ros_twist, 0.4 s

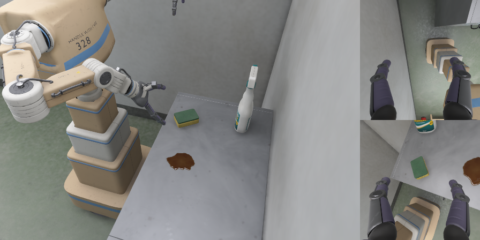R 466 -170 1047, 51 48 -71, 29 -88 -39, 126, tips 0 -74 146, 0 74 147. L 366 366 1199, 0 0 -100, 0 -100 0, 126, tips 0 75 146, 0 -74 147. Camera 753 -888 1734, -21 68 -71, 96 29 0

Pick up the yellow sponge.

right_twist: {linear: {x: 0.018, y: 0.058, z: 0.027}, angular: {x: -0.59, y: -0.54, z: 0.62}}
right_gripper: {position: 0.126}
right_thumb: {thumb_x: 0.000, thumb_y: 0.000, thumb_z: 0.000}
right_index: {index_x: 0.000, index_y: 0.000, index_z: 0.000}
left_twist: {linear: {x: -0.001, y: 0.002, z: 0.000}, angular: {x: 0.00, y: 0.00, z: 0.00}}
left_gripper: {position: 0.126}
left_thumb: {thumb_x: 0.000, thumb_y: 0.000, thumb_z: 0.000}
left_index: {index_x: 0.000, index_y: 0.000, index_z: 0.000}
